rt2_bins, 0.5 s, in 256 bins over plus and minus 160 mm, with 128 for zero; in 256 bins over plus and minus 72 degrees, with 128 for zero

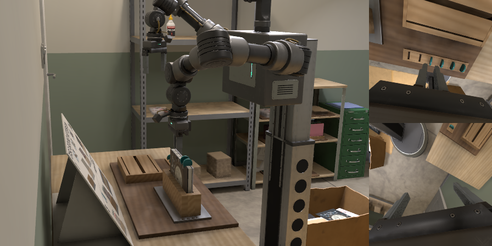R 431 -220 336, 0 0 -100, 82 57 0, 110. L 465 145 85, 0 0 -100, -10 -99 0, 17. Base. Camera 1042 1605 578, -37 -90 -24, -93 38 1

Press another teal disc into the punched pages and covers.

0 128 128 128 128 128 128 0 127 128 120 128 128 128 216 128 128 128
